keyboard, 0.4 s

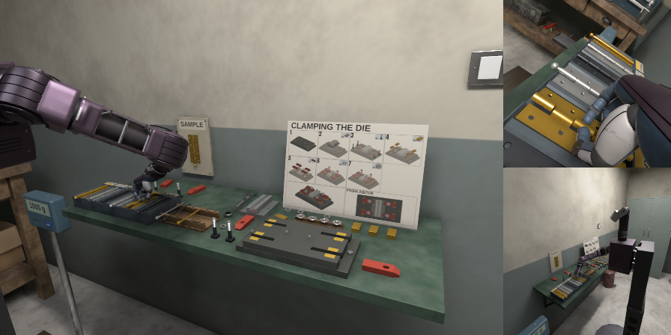R -415 424 1043, -16 98 -15, -88 -7 47, 0, tips 15 29 90, 16 45 92, 6 38 53, -8 36 47, -18 35 43. Base. Camera 469, -1 29 96, 100 5 0

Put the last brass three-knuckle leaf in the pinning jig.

> f4 x1
